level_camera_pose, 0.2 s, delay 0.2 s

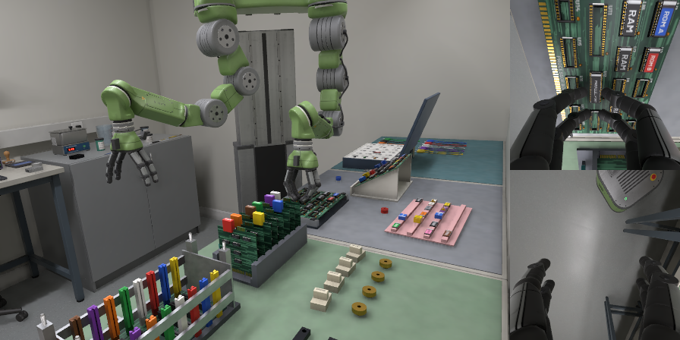R -400 285 1059, 0 100 0, 92 0 -38, 126, tips 18 -74 147, 18 74 147, -18 74 147, -18 -74 147. L 124 378 1065, -7 99 -12, 83 -1 -56, 20, tips 19 17 146, 18 -19 147, -18 -13 145, -18 13 145. Base. Camera 425, -2 26 97, 100 6 0
R400571515500600500592500462126t500500500i500500500m500500500r500500500 L531595516493599488583499444020t500500500i500500500m500500500r500500500 B500500500

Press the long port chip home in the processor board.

L531592516493599488583499444007t500493500i500508500m500505501r500495501
